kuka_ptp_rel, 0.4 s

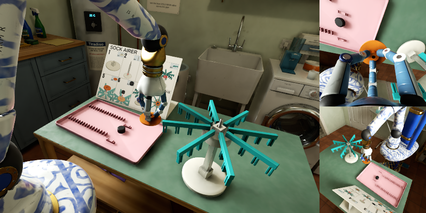R joints -26 18 -20 109 8 54 84, 472 64 161, 0 0 -100, 13 -99 0, 19, tips 0 -16 146, 16 10 146, -16 9 146. Torso joints 520. Camera 128 -316 514, 61 60 -53, 73 -68 8

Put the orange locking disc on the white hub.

PTP_REL {A1 8.45, A2 -3.41, A3 0.47, A4 -11.95, A5 -2.37, A6 14.74, A7 -27.75}
GRIP(4.2)
